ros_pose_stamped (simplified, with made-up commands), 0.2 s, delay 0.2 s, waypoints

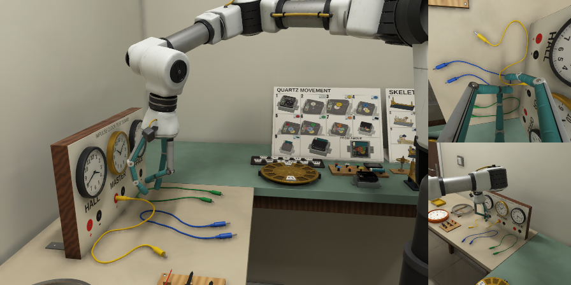R 568 -187 104, 15 -10 -98, 78 -59 18, 32, tips 0 28 181, 18 10 199, -17 10 199. Camera 405 567 433, 3 -96 -27, -100 -3 0
pose: {position: {x: 0.5680, y: -0.1869, z: 0.1038}, orientation: {x: 0.891, y: 0.444, z: 0.045, w: 0.081}}
gripper: {position: 0.0325}
thumb: {thumb_x: 0.0000, thumb_y: 0.0278, thumb_z: 0.1808}
index: {index_x: 0.0176, index_y: 0.0103, index_z: 0.1992}
middle: {middle_x: -0.0170, middle_y: 0.0100, middle_z: 0.1991}

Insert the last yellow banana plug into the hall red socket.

pose: {position: {x: 0.5519, y: -0.1472, z: 0.1038}, orientation: {x: 0.994, y: 0.104, z: 0.003, w: 0.023}}
gripper: {position: 0.0328}
thumb: {thumb_x: 0.0000, thumb_y: 0.0281, thumb_z: 0.1810}
index: {index_x: 0.0175, index_y: 0.0102, index_z: 0.1992}
middle: {middle_x: -0.0169, middle_y: 0.0100, middle_z: 0.1992}
